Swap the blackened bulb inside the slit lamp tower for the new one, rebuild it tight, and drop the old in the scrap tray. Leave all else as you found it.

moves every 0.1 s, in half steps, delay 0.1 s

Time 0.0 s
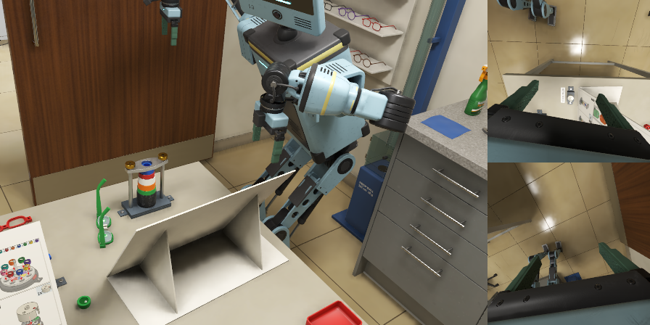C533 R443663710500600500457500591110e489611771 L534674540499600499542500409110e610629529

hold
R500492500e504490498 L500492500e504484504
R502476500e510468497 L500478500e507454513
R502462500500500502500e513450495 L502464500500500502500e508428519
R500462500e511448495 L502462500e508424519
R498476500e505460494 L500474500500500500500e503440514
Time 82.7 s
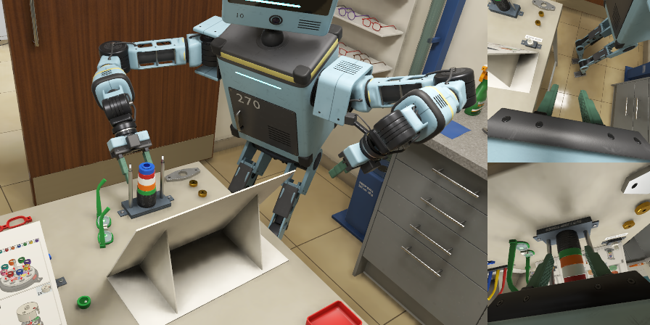C533 R450704530542571443580500560059e408658636 L580665508467585542579501561040e651614540

L508500503502494502500
L508500505500494502500
L507500507502494502500
L509500507502492504500e517510514
L509502507502492504500e517512514
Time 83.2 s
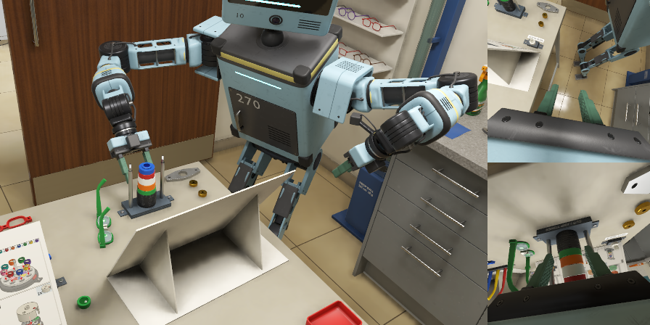C533 R450704530542571443580500560059e408658636 L582665509463583541576502565040e655617542

L507502507504492504500e519520512
L505504509504492504500e519526510
L503504510504490504500e519526512
L501506512503492506500e519528512
L497506514503494506500e517532508
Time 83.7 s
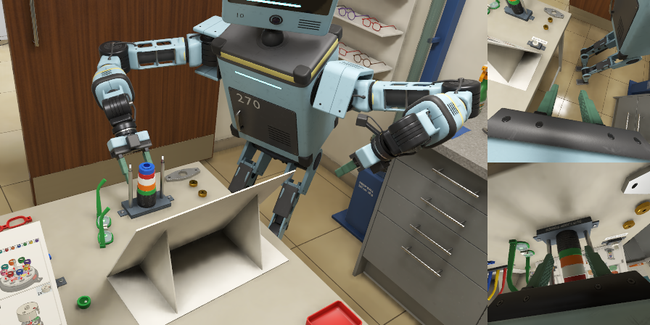C533 R450704530542571443580500560059e408658636 L584666511455580540570503572040e660622546

L493504513505494507500e516534506
L490506515505494507500e512536503
L486506515505496507500e510540499
L482504516505498507500e508540497
L478504518505498507500e505536494
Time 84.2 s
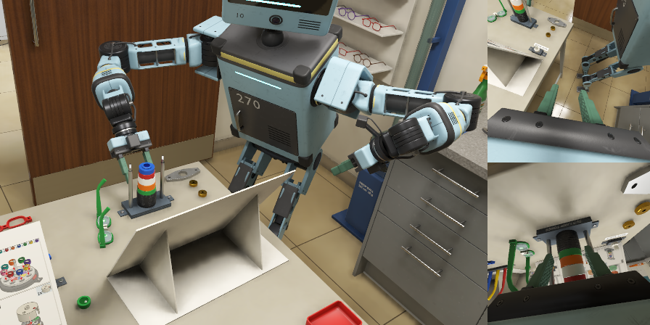C533 R450704530542571443580501560059e408658636 L581668516448575541566505575040e664634547

L474504519505500507500e501534492
L470502521505502507500e497534488
L470500523506502505500e494534483
L468496523504504504500e492530481
L466498523504506502500e488526479
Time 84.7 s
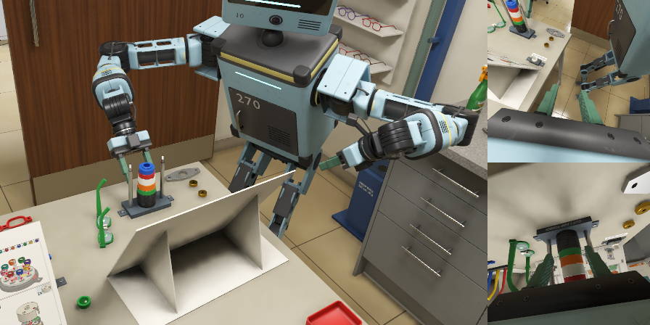C533 R450704530542571443580500559059e408658636 L574668521445570545566505575040e663642544

L465498525504506502500e484522476
L465494527502506502500e484520476
L465492529500508500500e481518472
Re500496500 L467492529500508498500e479508474
L469494527498508498500e479504474
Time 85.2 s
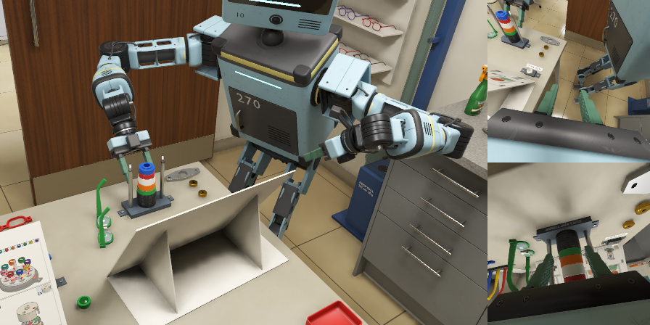C533 R450704530542571443580501560059e408658636 L564667528447569550571504570040e658648537

L467492529496508496500e477500471
L471490529496508496500e477492473
Re498498500 L475492526496508496500e478490478
R500502500 L479494526495508493500e476488475
R500498500500502500500 L481494526495506493500e480486480
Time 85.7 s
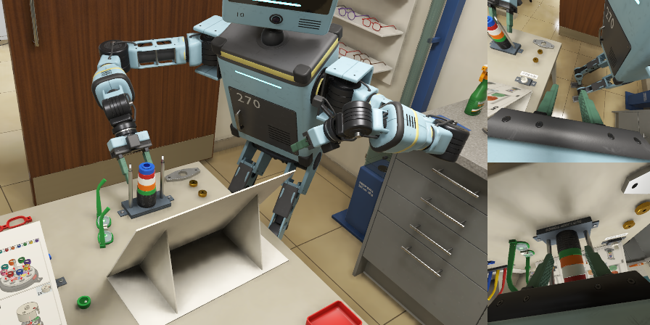C533 R450705530542571443580500560059e408658636 L556665536455573551577502564040e651646530

L484494522495504493500e480482482
L486496521493506493500e484482484
R500502500e500500500 L488496519493506493500e483480486
Re500506500 L490496517493504493500e485480490
L492498515495502493500e487482493
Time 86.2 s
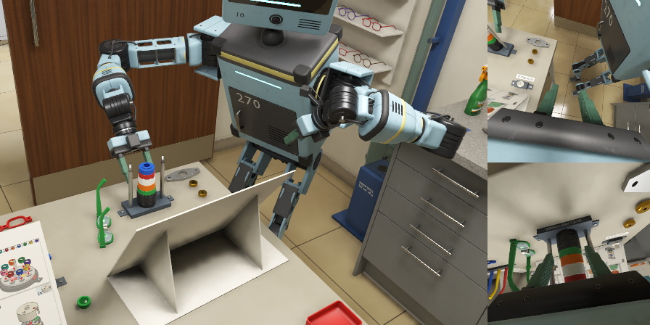C533 R450704530541571443581500559059e408657636 L552664541461578549579501561040e647642526

L495498514495502493500e487482493
L495498512494502495500e488482495
L497500510494502495500e492482497
L497500508494502495500e492482497
L497500506494500495500
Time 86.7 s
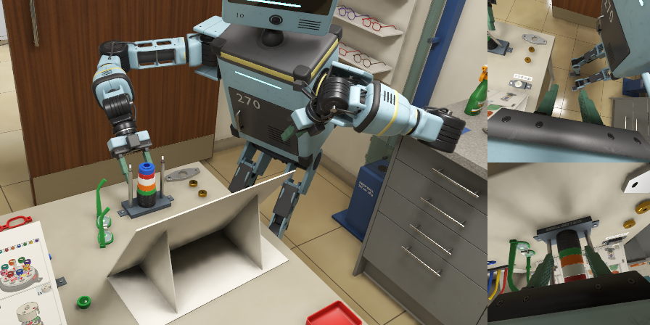C533 R450704530541571443581500559059e408658636 L551663545467583545581500559040e644636524

L500498504
L500498504498500498500
hold
L500500502
hold
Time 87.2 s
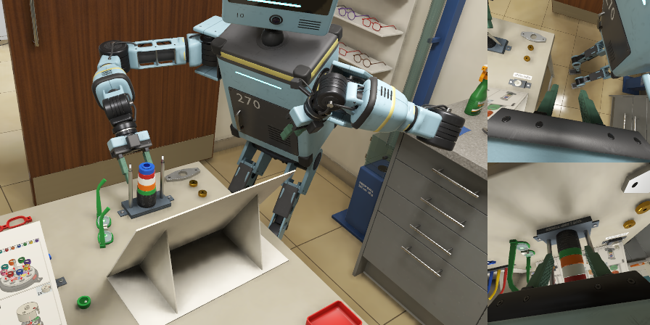C533 R450704530541571443581500559059e408658636 L551663545468585543581500559040e643635524

hold
hold
R505510490 L485504492
R512522481 L467508485
R517532474 L452512477
R519534472500498500500 L439514472e445478472
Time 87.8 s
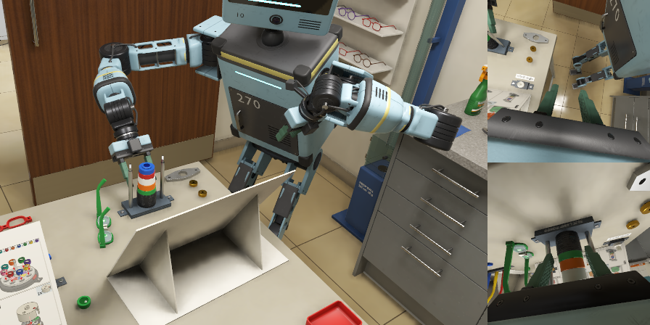C533 R452707527541571443581500559059e409659634 L546664543469585543581500559040e640634522

R515528475 L427514468e431478469
R510520485 L421516466498500500500
R507512491 L417520463
R503504494500500500476 L417518463
L417518461
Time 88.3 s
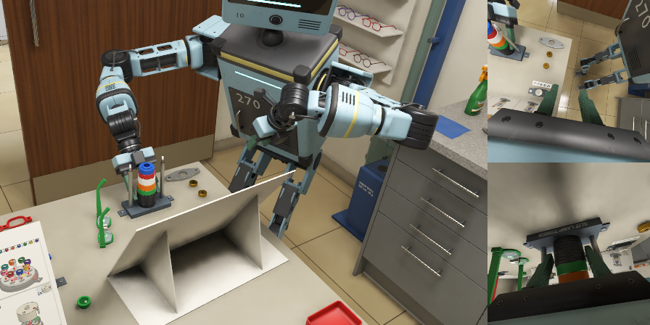C533 R456713522542571443580500560059e412662628 L525669534469585543581499559040e621631513

R500496500 L417518461
R498482500 L415518463e419500488
R498462500 L415518463e416498491
R500448500 L417518463e416504495
R500448504 L417516461e414510499
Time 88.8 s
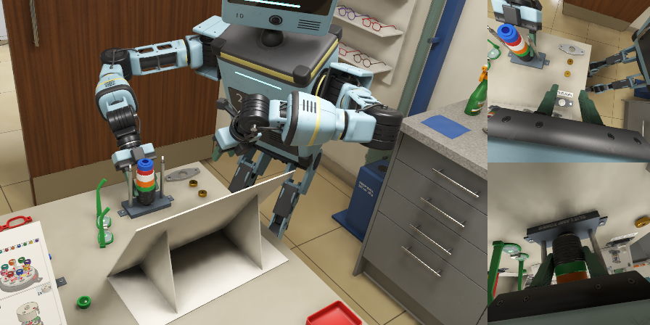C533 R455706522542571443580500560052e411659628 L500674523469585543581499559040e593631509

R488458517 L417518461e413510505
R477470530 L415516463
R470490541 L415518463
R469516545 L421520466
R472528537 L429514469
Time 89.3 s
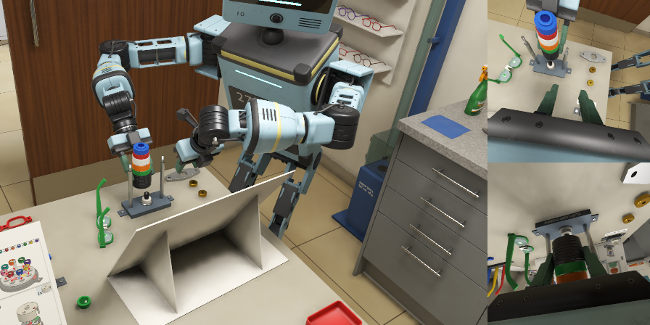C533 R450701529542571443580500560052e409656634 L480679513469585543581499559040e573634511

R479542532 L441512472
R483540524 L456508477
R488532517 L471506487
R493516509 L485502492
R498506504 L494500497
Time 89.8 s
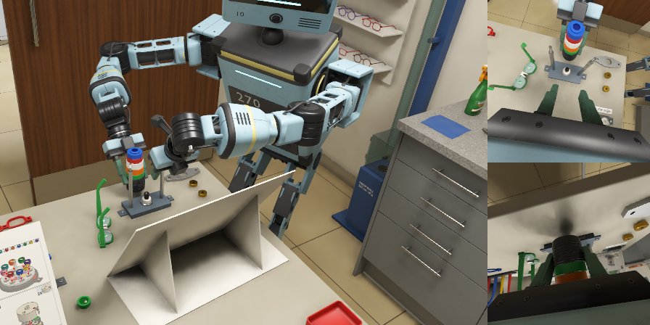C533 R445711536542571443580500560052e407661643 L467681508469585543581499559040e553639518

hold
hold
hold
R485498490 L498508504
R468498479 L495516508
R453498469500500498500 L491526511
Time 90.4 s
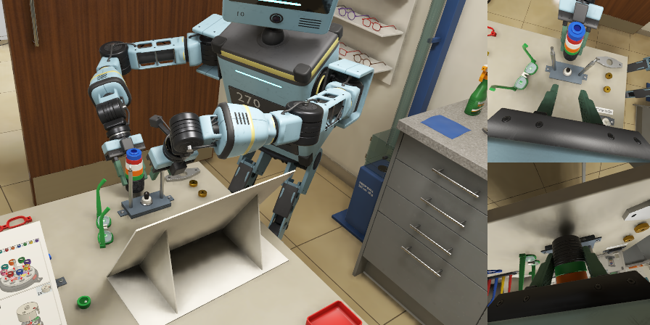C533 R444711535542571443580500560052e407661643 L467682508469585543581500559040e553639519

R446498462 L488530515
R442498460 L488534519
R442498460 L486538521e496512502
R440496458498502500500 L484544522
R444498460 L484544522
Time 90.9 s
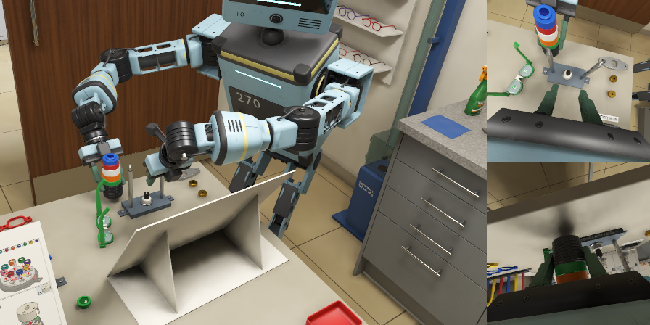C533 R429711525543571444580499560052e410664634 L464690512469585543581500559040e551643519

R453498467 L486540521
R468508477 L488538519
R481514488 L490532517
R490518495 L490526515
R496520498 L493518511
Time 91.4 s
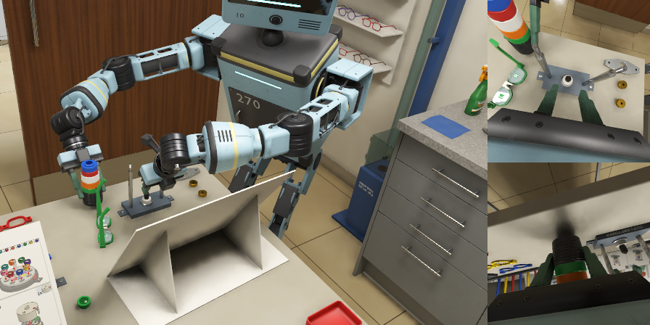C533 R418713518542571443581499559052e414666624 L460701517469585543581499559040e549648520

R500520500 L495512508
R500514500 L498508504
hold
hold
hold
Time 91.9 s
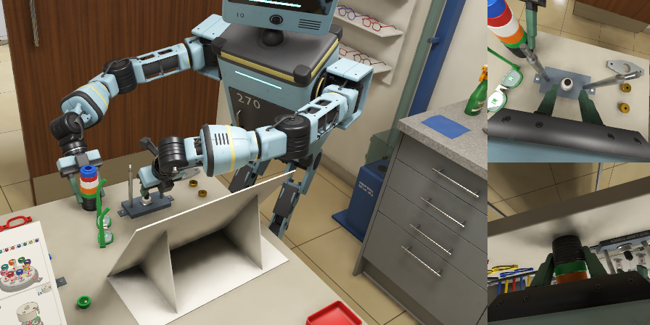C533 R418717517542571443581500559052e415668623 L458705519469585543581500559040e548650521

R498500500
hold
hold
L500500500
R500498500
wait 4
R500500500500500500510
hold
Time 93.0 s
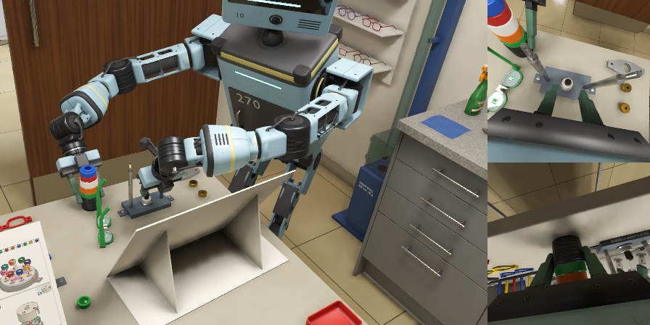C533 R418717517542571443581500559053e415668623 L458705519469585543581500559040e548650521

hold
hold
L496506504
L491518511
L486530517
L482538520
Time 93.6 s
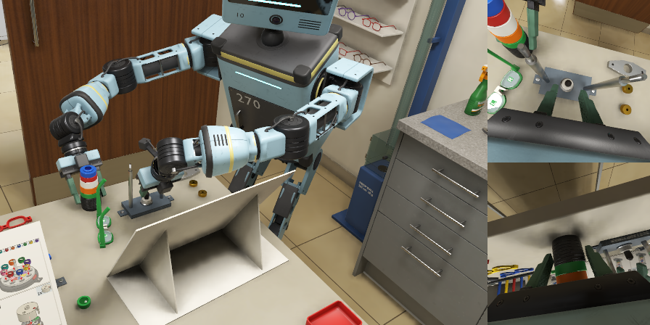C533 R418717517542571443581500559062e415668623 L457706520469585543581500559040e547651521

L482536518500500502500
L486526515
L491516509
L496508504
L498504502500500500476
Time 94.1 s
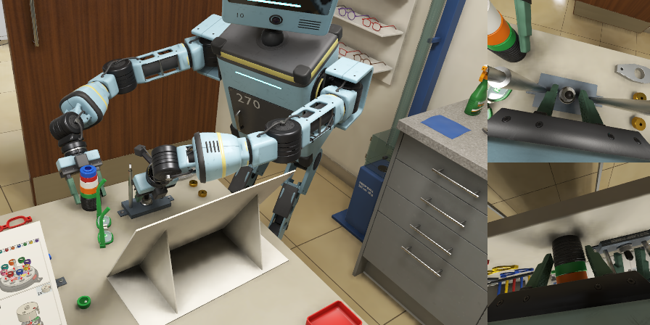C533 R418717517542571443581500559062e415668623 L454714525469585543581500559040e543656524

L500502502
hold
hold
hold
hold
R495492508 L500500500500500500490
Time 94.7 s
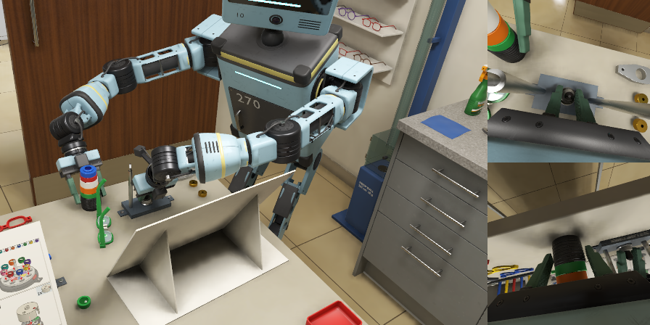C533 R418717517542571443581500559062e415668623 L453715525468585543581500559024e543657524

R486480521
R476460538 L500492500
R471442551 L500476500
R487440565500498500478 L501460492
R529454575500498500500 L502452478
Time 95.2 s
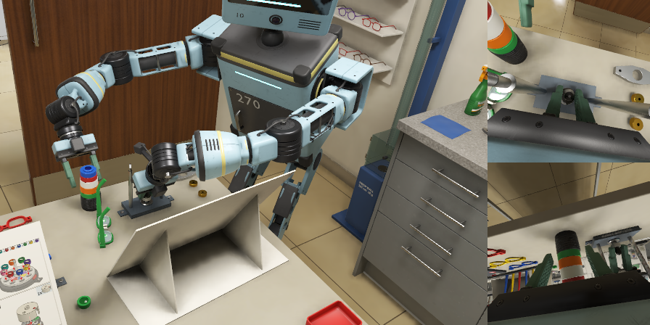C533 R412707526542571443581500559062e411664631 L453711525468585543581500559023e544655524

R565474575502502500500 L518456462
R588488567504506500500 L544466446e533476475
R593498552504510500500 L563474454
R589502537506514503500 L576472488
R582502528508516503500 L579470514
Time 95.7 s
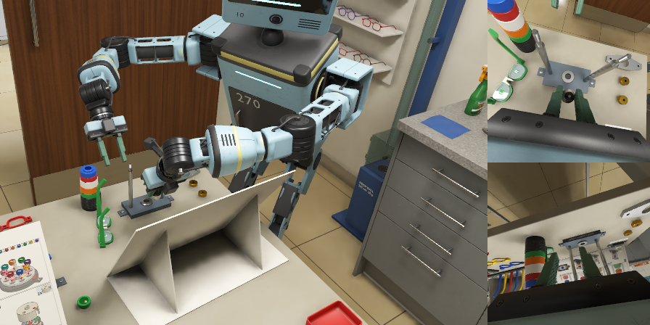C533 R432701544538572442584500554040e406659652 L464701515468585543581500559023e551649519

R588500527510520503500 L586464523
R596502528512526503500 L596460526e606464467
R602502528512528503500e501486470 L602458528
R603502531512528505500 L606458529
R606502525512528505500 L606456529
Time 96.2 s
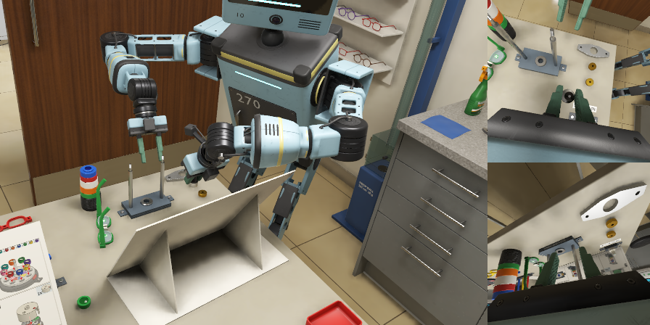C533 R458702552523579443594498535040e405655652 L489691522468585542580501559023e579641508

R607504515512528503500 L606458527
R607500497510524503500 L604454527
R605500477508520503500e554502361 L606454527
R595500451506514503500e568498364 L606458527
R588498431504510502500e575498377 L606456529
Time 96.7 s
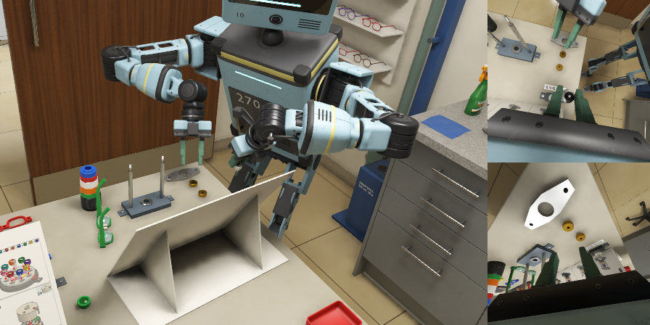C533 R487702551508584446599499514040e413657623 L518679529468585542580501559023e609636509

R579496418e577498395 L606456529
R571496411e575498415 L604456527
R563502414e571502431 L598458526
R554506421e568504443 L588462523
R538518444500500498500 L571470517
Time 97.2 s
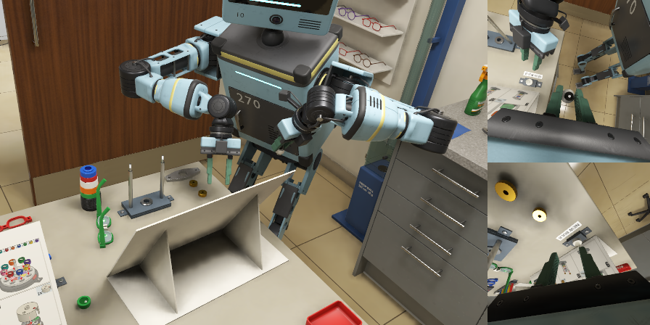C533 R507702529506585447599500511040e433656596 L545668537468585542580501559023e636635519

R519528470 L551478513
R503526488 L527488509
R498514498 L510494503
R498504500
hold
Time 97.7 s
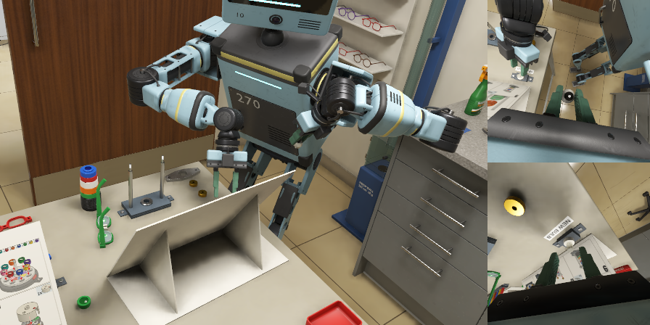C533 R511707523506585447599499511040e440660591 L555664539468585543581501559023e646638526

hold
R501522486 L500500500
R505542474
R507546473
R504538476500500502500
R501524486
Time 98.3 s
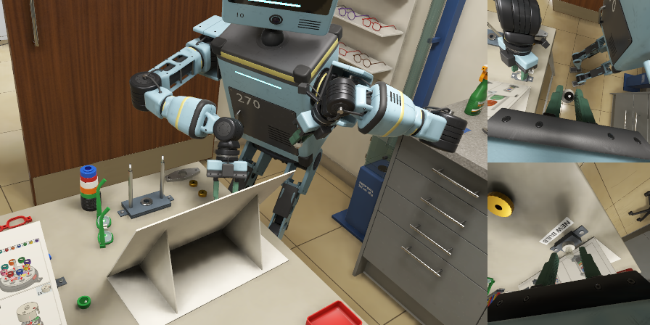C533 R512714519506585447599499511040e443664590 L555664539468585543581500559023e646638526

R501510494500500500476
hold
hold
hold
R500496500
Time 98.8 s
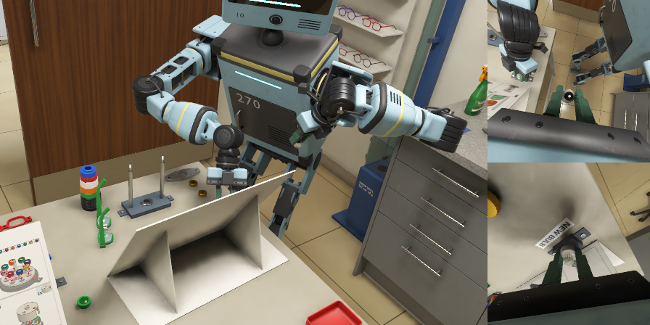C533 R513717517506585448599500511024e445665589 L555664539468585543581501559023e646638526

R500482500
R498466502
R491452507500496500500e486468503
R480448518500492500500e471464513
R457462544500482500500e440476540
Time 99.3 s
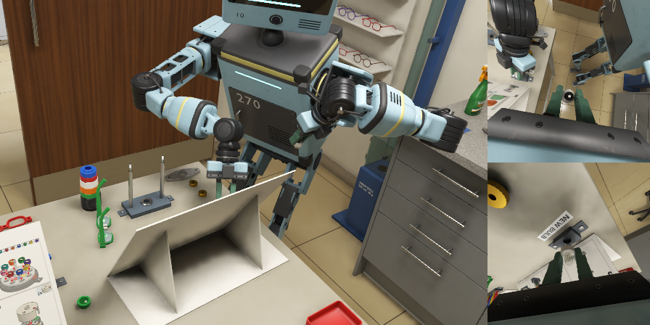C533 R512710517506585447599500512024e443661589 L555664539468585543581501559023e646638526

R433486570500472500500e412490571
R419498580502468498500e402496593
R419500582502468498500e409494601
R419502582502468500500e419494608 L500500500500500498500
R415500580502466500500e428492617
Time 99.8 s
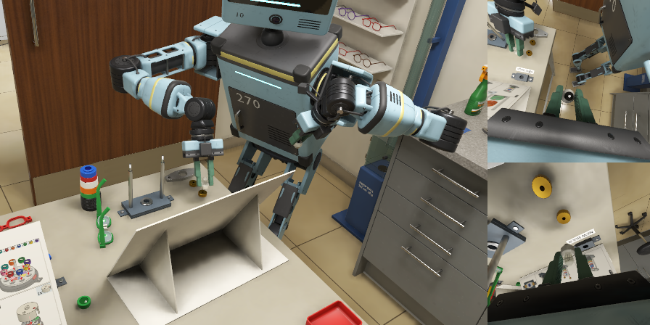C533 R494705534519585450594500535024e422657609 L555664539468585543581500559023e646638526

R407500565502468498500e442490615
R401500540500474498500e457490602
R395502503500482498500
R396500471500488500500
R401500448
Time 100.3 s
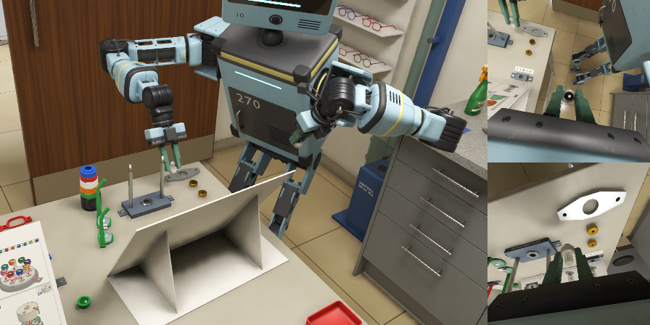C533 R465705546531585457581500558024e408655637 L555663539469585543581500559023e646637526

R415498431500498500500
R458500419
R503500414
R525506428e529496431
R527510451
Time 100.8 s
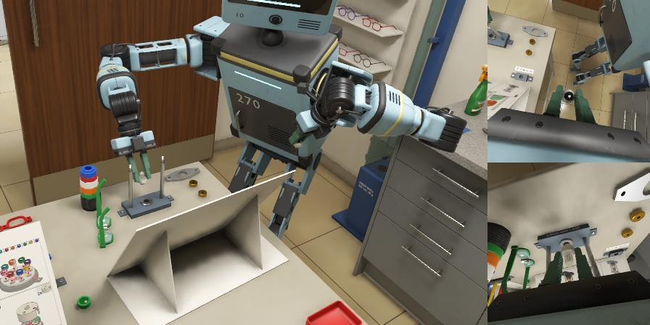C533 R452705528532585458580499560024e412657626 L555664539469585543581500559023e646637526

R516520478
R507526493
R502522500
R500512500
R500506500
